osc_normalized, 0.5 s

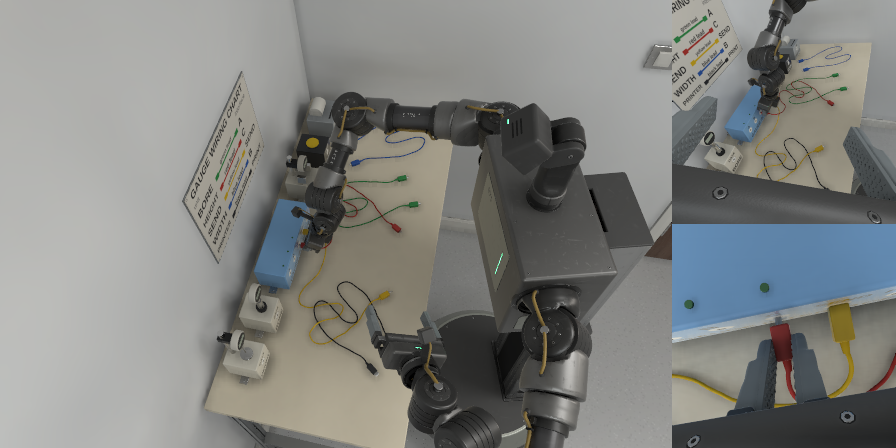R 587 -250 881, 41 -11 -90, -26 -97 1, 15. L 357 191 1331, 17 -92 -36, -90 0 -43, 110. Base. Camera 415 605 2345, 5 -53 -85, -100 4 -8

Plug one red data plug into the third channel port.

[0.075, -0.018, -0.004, 0.000, 0.000, 0.000, 1.00, 0.000, 0.000, 0.000, 0.000, 0.000, 0.000, -1.00, 0.000, 0.000, 0.000]
